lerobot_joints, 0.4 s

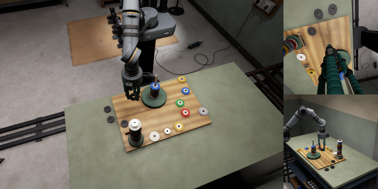R joints 48 -28 35 100 -14 51 27, 529 -251 164, 2 -1 -100, -87 -49 -1, 44. Torso joints 806. Base. Camera 1012 -372 914, -53 19 -83, 33 94 0
{"j1.pos": 48.3, "j2.pos": -28.1, "j3.pos": 35.1, "j4.pos": 99.7, "j5.pos": -13.6, "j6.pos": 51.5, "j7.pos": 27.0, "grip.pos": 35, "t1.pos": 806.1, "forward.pos": 0.0, "left.pos": 0.0, "turn_left.pos": 0.0}

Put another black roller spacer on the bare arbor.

{"j1.pos": 43.5, "j2.pos": -30.3, "j3.pos": 21.5, "j4.pos": 105.3, "j5.pos": -16.4, "j6.pos": 61.6, "j7.pos": 36.0, "grip.pos": 30, "t1.pos": 806.1, "forward.pos": 0.0, "left.pos": 0.0, "turn_left.pos": 0.0}
